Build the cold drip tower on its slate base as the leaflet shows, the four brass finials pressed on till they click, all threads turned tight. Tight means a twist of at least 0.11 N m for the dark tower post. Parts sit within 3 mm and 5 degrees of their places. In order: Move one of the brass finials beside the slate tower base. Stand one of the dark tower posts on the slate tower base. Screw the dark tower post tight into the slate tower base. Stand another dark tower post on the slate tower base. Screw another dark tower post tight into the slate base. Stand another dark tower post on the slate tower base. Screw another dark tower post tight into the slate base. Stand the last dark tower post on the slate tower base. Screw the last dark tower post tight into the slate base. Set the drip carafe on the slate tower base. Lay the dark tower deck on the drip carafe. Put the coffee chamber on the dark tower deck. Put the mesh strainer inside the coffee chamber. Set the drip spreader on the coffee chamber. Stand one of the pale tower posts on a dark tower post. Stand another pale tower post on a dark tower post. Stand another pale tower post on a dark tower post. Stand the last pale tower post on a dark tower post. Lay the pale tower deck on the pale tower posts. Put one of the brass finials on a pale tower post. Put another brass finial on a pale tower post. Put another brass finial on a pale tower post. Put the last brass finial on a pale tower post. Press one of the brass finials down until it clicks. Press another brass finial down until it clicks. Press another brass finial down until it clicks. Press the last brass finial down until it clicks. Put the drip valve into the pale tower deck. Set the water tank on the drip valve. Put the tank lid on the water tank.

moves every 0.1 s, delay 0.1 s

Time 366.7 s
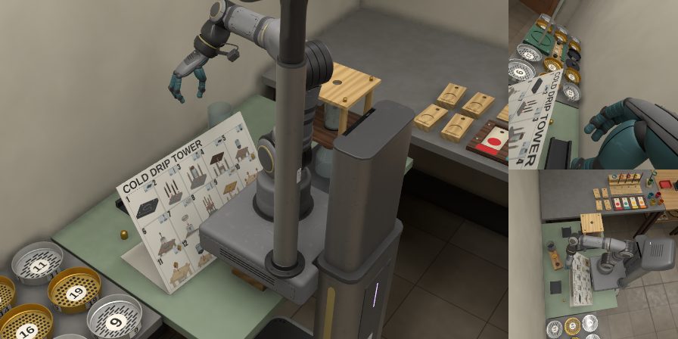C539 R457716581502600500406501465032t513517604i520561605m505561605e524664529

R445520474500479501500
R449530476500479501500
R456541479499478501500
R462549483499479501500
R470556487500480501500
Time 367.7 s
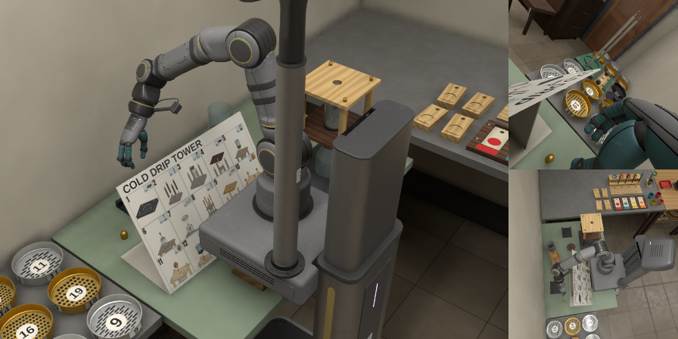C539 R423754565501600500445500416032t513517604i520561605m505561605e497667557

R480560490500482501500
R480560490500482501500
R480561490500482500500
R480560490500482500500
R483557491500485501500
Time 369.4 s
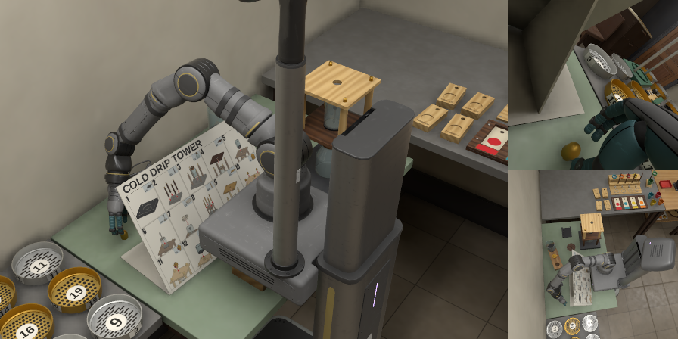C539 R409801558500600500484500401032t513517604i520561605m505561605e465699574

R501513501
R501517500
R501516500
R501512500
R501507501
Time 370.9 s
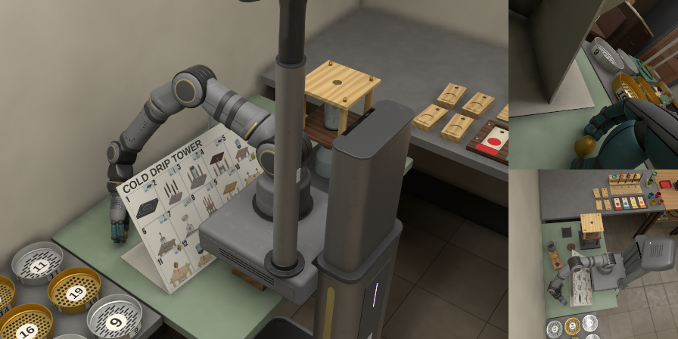C539 R410808558500600500484500401032t513517604i520561605m505561605e464704575

hold
R500500501t500503500i500497500m500498500
Rt500505500i500495500m500496500
hold
Rt500504500i500495500m500496500
Rt500504500i500495500m500496500
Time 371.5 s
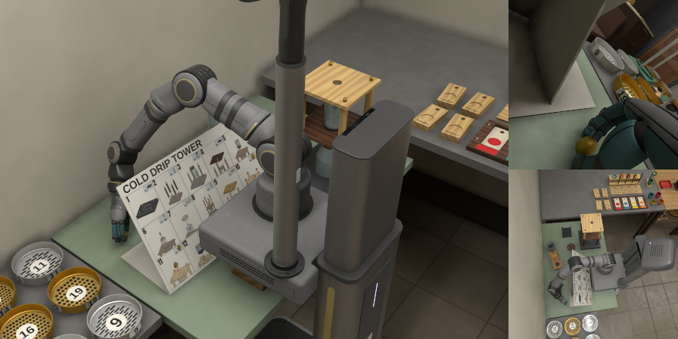C539 R410808558500600500484500401023t513521604i520557605m505558605e464704575

Rm500496500
Rt500504500m500496500
Rt500504499i500497499m500498499
Rt502517494i499491497m500493497
Rt502523490i498488495m499490495
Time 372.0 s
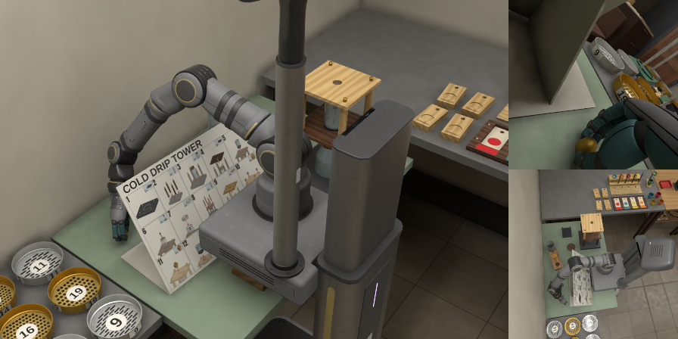C539 R410808558500600500484500401015t513525604i520552605m505553605e464704575

R500498500t502521492i498489496
R500492500t502519493
R501484501i498489496m500490496
R504469503500502500500t502518493m500491497
R508456505499505500500t502517494i498490497
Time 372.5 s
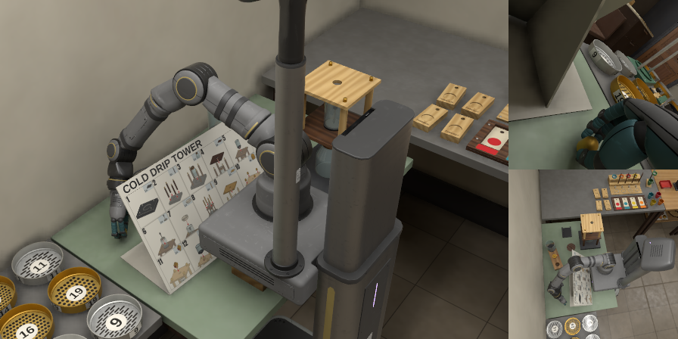C539 R410805558500600500484500401011t513528603i520551605m504552604e464702575

R513444508499508500500t502515494i499491497m500493497e526456492
R517439511499511500500t501515495
R520437513500513500500
R521436513500514499500t501513496i498492498m501494498
R521436513500514499500t501512496i498494498
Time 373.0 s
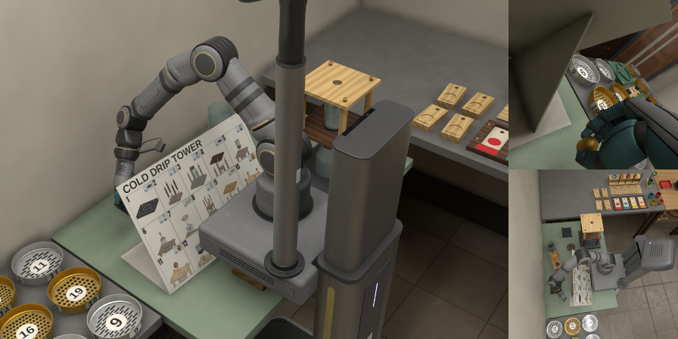C539 R416780562499600500469500405011t513527604i520551605m505552604e476684571

R521436513500513499500t501511496m500495498
R521437513499513500500t501509497i499495498m500496498
R521437513499513500500
R520437513499514500500t501511497m500495498
R520437513500514499500t502514496i499493498m500494498
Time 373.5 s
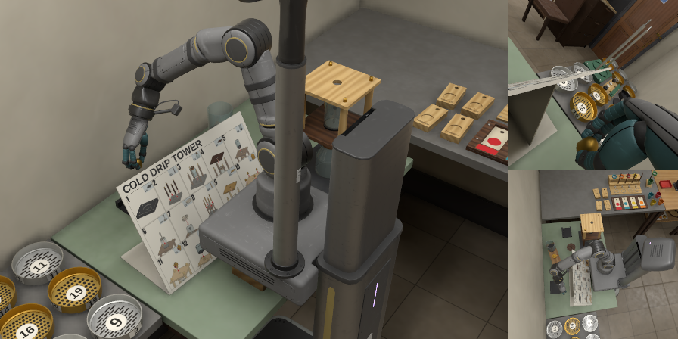C539 R426752567499600500450500413012t512527604i520551605m505553604e495668561

R521437514500514499500t502515495i499492498m499493498
R524439515500513499500
R529442518499514500500t502514495
R535448522499515500500t501512496i499494497m500494497
R542458526499516500500t501509497i499495498m500495498
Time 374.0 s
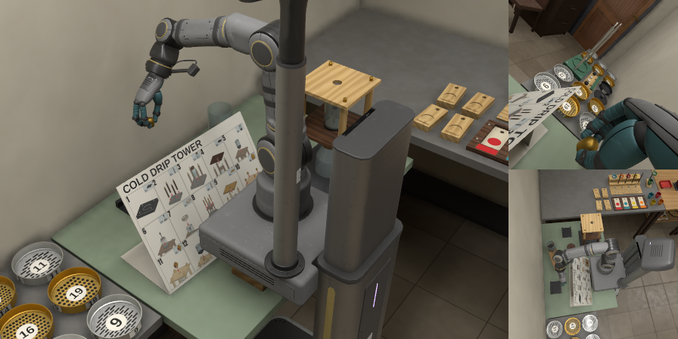C539 R435728573500600500435500424012t513527604i520551605m505553605e509663547

R549468530500516499500t501507498i499496498m500496498
R554480533500515499500t501508498
R556489535500514499500t501510497i499495498
R557496536500514500500t501512496i499494498m500495498
R558500536500514500500t502513496
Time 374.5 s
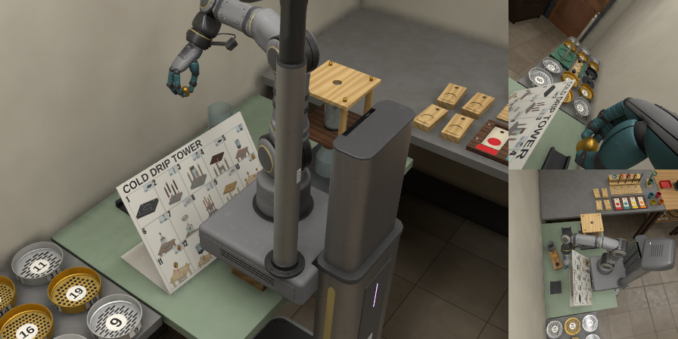C539 R459714587500600500417500444012t513526604i520551605m505552604e518663538

R558501536500514499500t502514495i499493498m500494497
R558501536500513499500t502515495m500493497
R558501537500513499500t501516495i499492498
R558501537500513499500t501515495
R558501536500514499500t501514495
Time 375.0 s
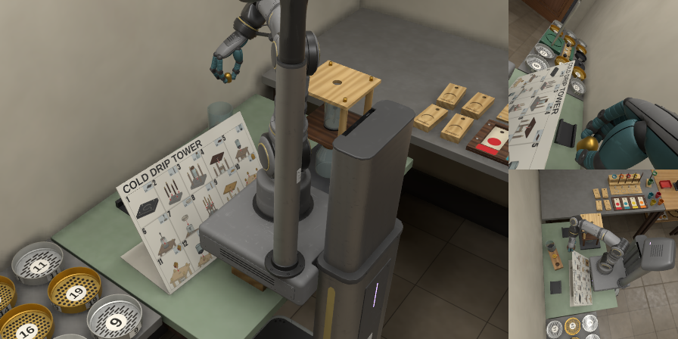C539 R485714602499600500407499462011t513527604i520551605m505552604e519663538

R558501536500514499500t501512496m500494498
R558501536500514499500t501510497i499494498m500495498
R558500536500513499500t501509497i499495498
R558500536501513499500t501508498m500496499
R558500536501513499500t501507498i499496499
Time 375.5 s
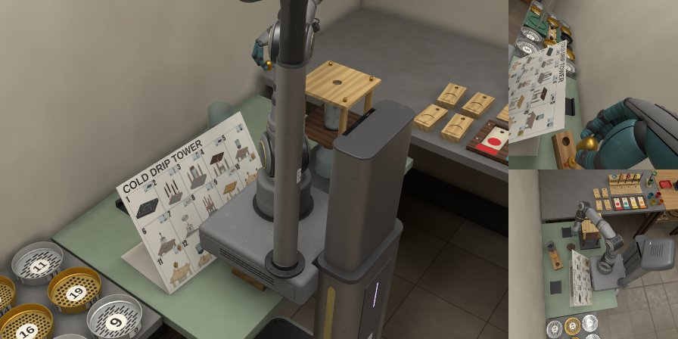C539 R510714618499600499402499483012t513527604i520550605m505552604e518663549

R557501535500514499500t501508498
R557501535500514499500t501509498
R555502534500513499500
R553504533501512499500t501507498m500497498
R549508531501511500500t501505499i499497499m500498499
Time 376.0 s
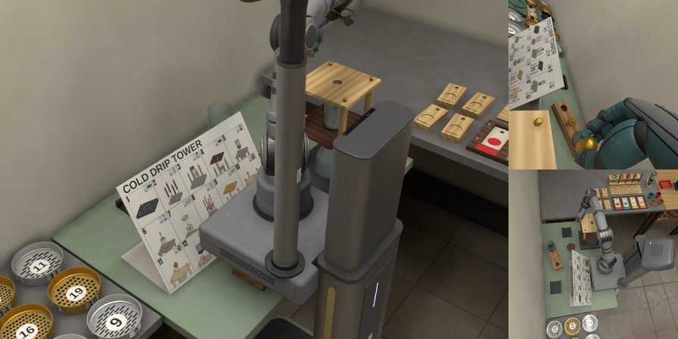C539 R536714633500600499400500503013t513526604i520551605m505553605e520668568

R543512527501510500500t500503499
R529515519500508500500i499498499
R516516510
R505511504t501506498i499497499
Rt501509498i499496499m500497499
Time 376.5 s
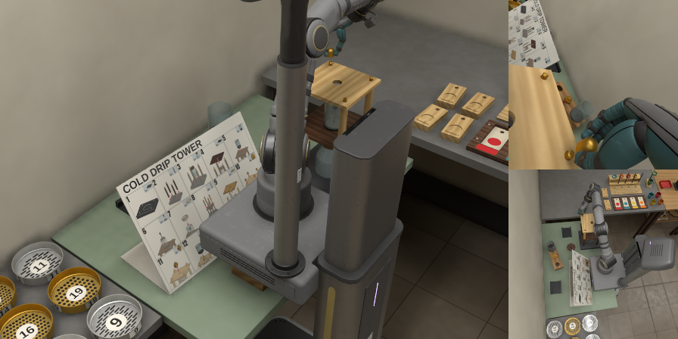C539 R551720642499600499401500515014t513525604i520551605m505553605e527677581

Rt501511497i499495498m500496498
Rt501513496i499493498m500494498
Rt501511497
Ri499494498m500495498
hold
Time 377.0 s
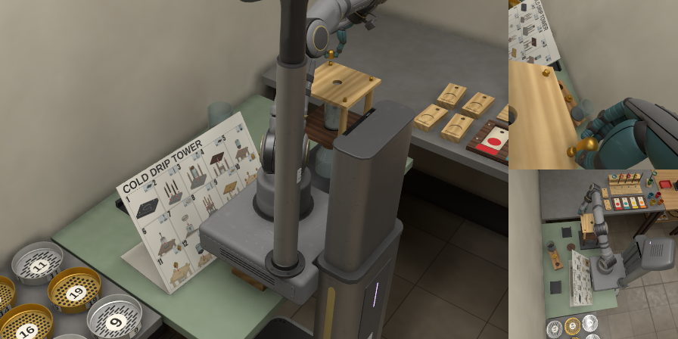C539 R551721642500600500401500515012t513527604i520550605m505552605e528677582

R498500500t501509497i499495498m500496498
Rt501508498i500496499m500497499
Rt501507498i500497499
Rt501508498
Ri499496499
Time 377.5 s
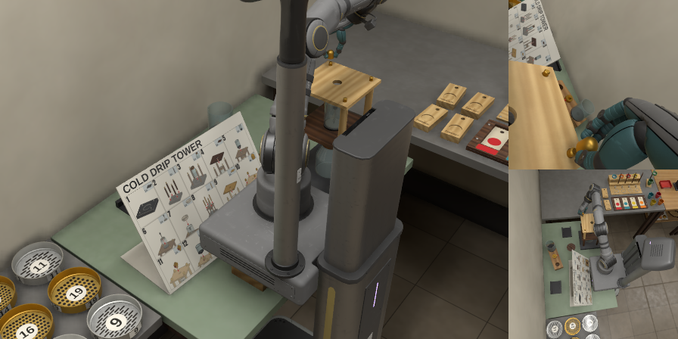C539 R551721642500600500401500515013t513526604i520550605m505553605e527677581

Rt501507498
hold
R499501499m500497499
R500503497t501506499i499497499
R501506496
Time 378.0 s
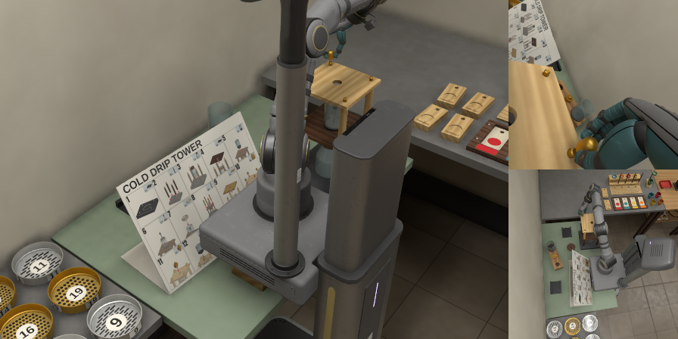C539 R551721642500600500401500515013t513526604i520551605m505553605e527677581

R501509497
R500511499t500505498m500498499
R499511500t500504499i500498499m500499500
R499508500t500503499
Rt501505499
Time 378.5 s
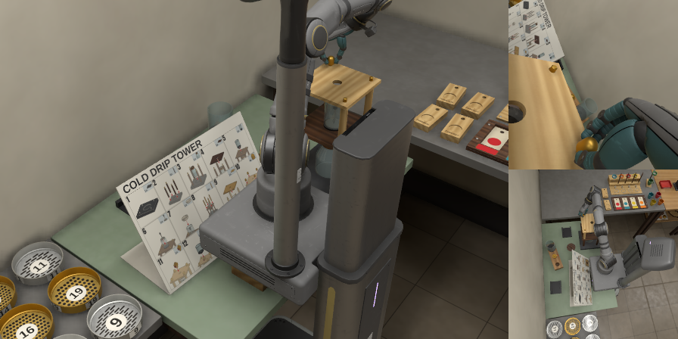C539 R551725641500600500401500515014t513526604i520551605m505553605e527676581

Rt501508498i499496499m500496499
Rt501509498m500496498
Ri499495499
Rm500496498
Rt500504499i500498499m500498499
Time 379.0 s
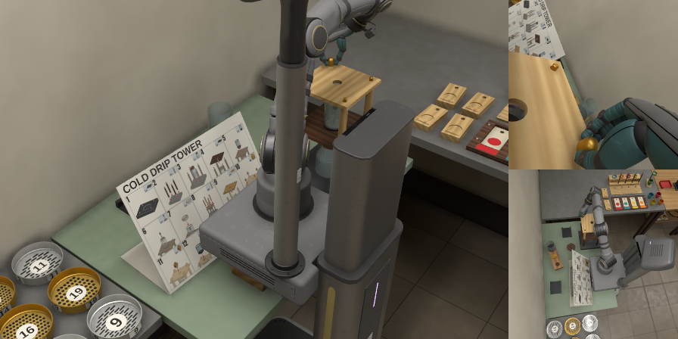C539 R551726641500600500401500515013t513526604i520551605m505553605e527676581

Rt500500499i500501500m500500501
Rt500499500m500501500
Rt500498500i500502500m500502500
Rt500498500i500503500m500503500
Rt500497500i500503500m500503500
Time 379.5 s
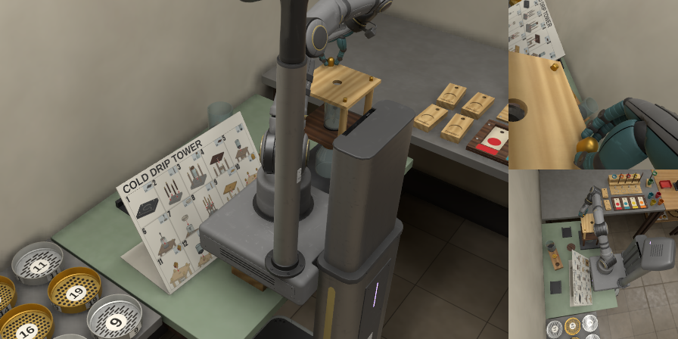C539 R551726641500600500401500515016t513524604i520552605m505554605e527676581

Ri500504500
Ri500503500m500502500
Ri500503500
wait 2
Rt500499500
R499497500
R499492500
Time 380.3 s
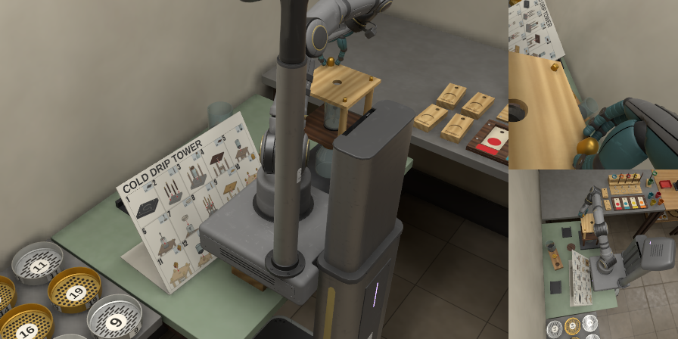C539 R551726641500600500401500515023t512522604i520558605m506558605e527676581

R499484500
R499475501
R499473500
R499476500
R499485500
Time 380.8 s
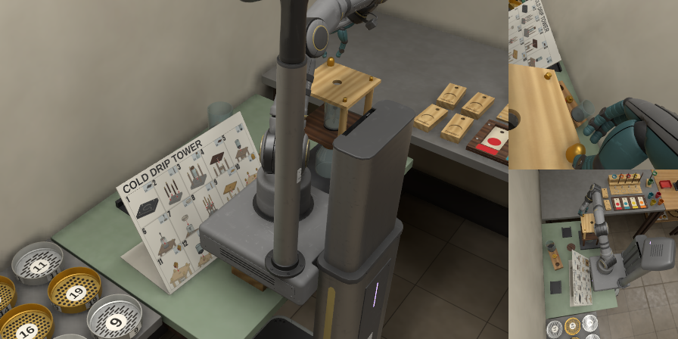C539 R551718641500600500401500515024t512521604i520558605m506558605e528676580

R499492501
hold
hold
hold
hold
B496497500
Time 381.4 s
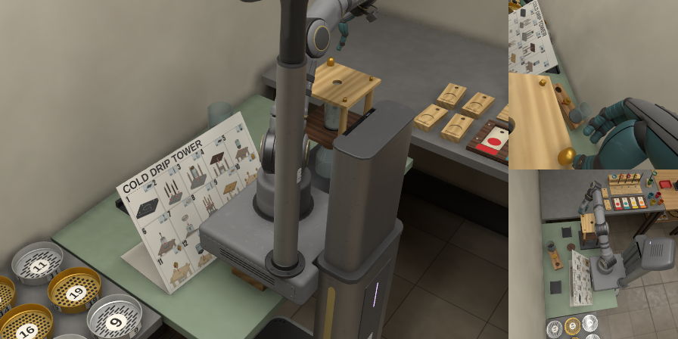C539 R551714641500600500401500515024t512521604i520558605m506558605e528676581

B489492500
B480486500
B472481500
B464476500
B457471501
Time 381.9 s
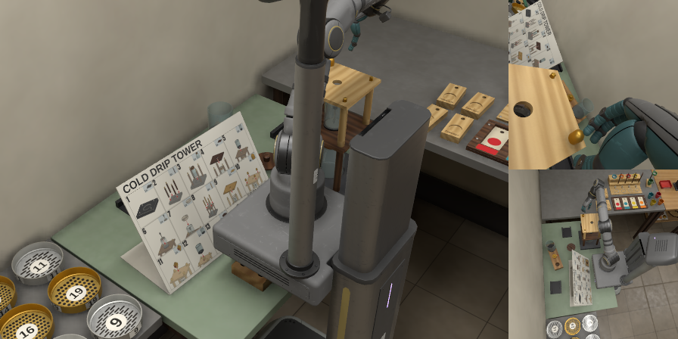C539 R561715641500600500401500515024t512521604i520558605m506558605e537676580

B451466501
B447463501
B443461500
B441459500
B439458501
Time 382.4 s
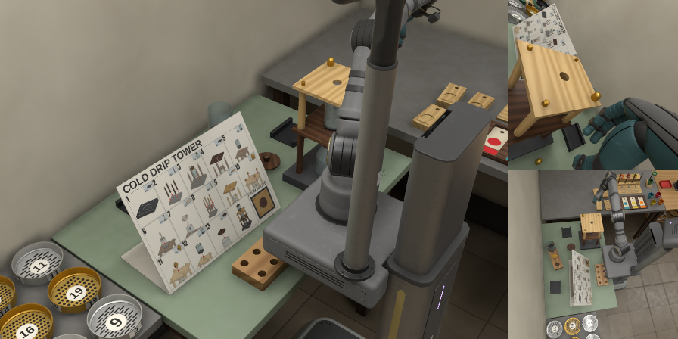C539 R592715639500600500401500515024t512521604i520558605m506558605e566676578

R500500500 B439457501
B439458501
B442460500
B446463500
B451466500
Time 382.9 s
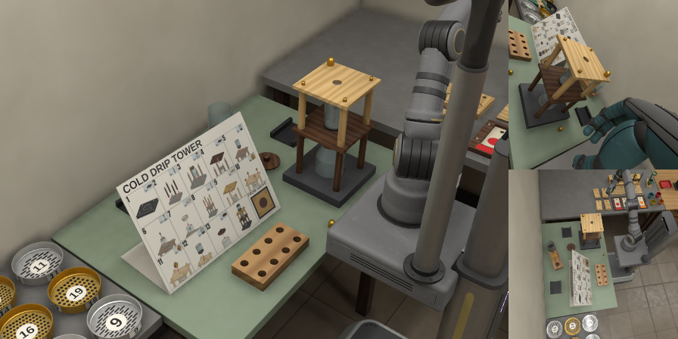C539 R630715636500600500401500515024t512521604i520558605m506558605e603676576

B456469501
B462474501
B469479500
B478485500
B486491500
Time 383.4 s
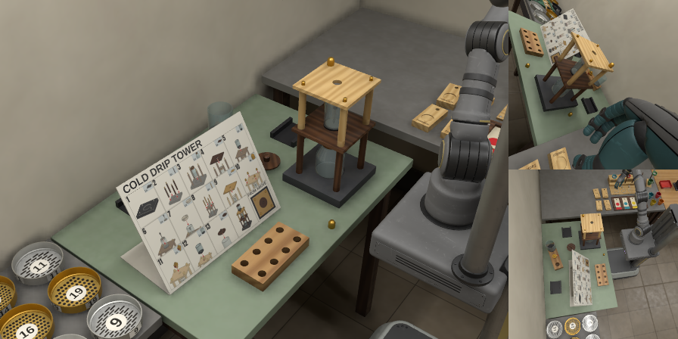C539 R653715635500600500401500515024t512521604i520558605m506558605e629676575

hold
hold
hold
hold
hold
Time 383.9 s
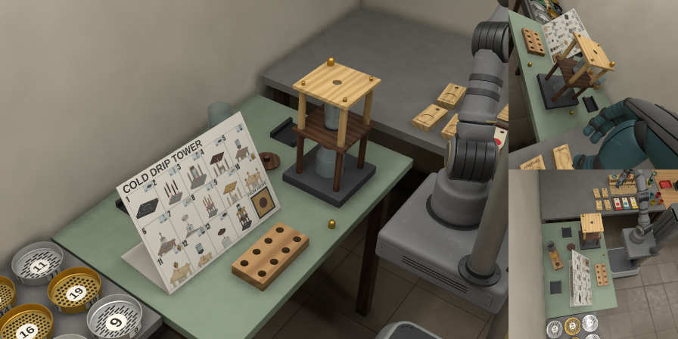C539 R655715635500600500401500515024t512521604i520558605m506558605e633676574

hold
hold
R496495498500501500500t500496500i500504500m500504500
R492488496500502500500
R485475491500505499500
R478463487500507499500
